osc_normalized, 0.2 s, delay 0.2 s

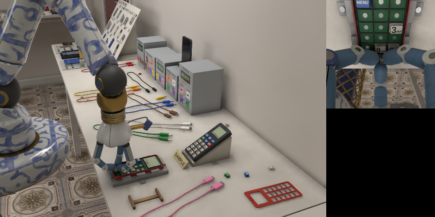R 327 -241 31, -1 -1 -100, -48 -88 1, 8, tips 0 -12 133, 11 6 133, -10 6 133. Base. Camera 188 -949 567, 32 83 -45, 93 -36 0

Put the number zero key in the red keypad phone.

[0.005, -0.001, -0.005, 0.000, 0.000, 0.000, 1.00, 0.000, 0.000, 0.000, 0.000, 0.000, 0.000, 0.000, 0.000, 0.000, 0.000, 0.000, 0.000]
